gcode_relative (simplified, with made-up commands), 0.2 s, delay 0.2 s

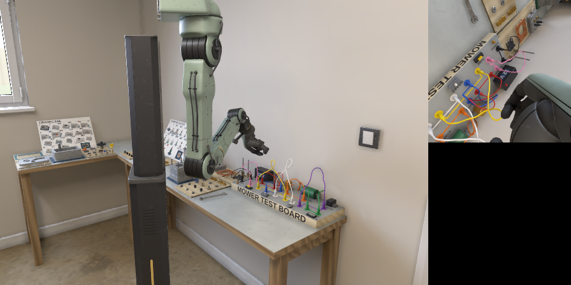R 424 285 268, 79 -20 -58, -6 91 -41, 21, tips 23 29 129, 22 84 130, 8 53 90, -14 48 80. Base. Camera -58 -1091 671, 16 96 -23, 99 -16 0

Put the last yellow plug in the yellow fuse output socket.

M2
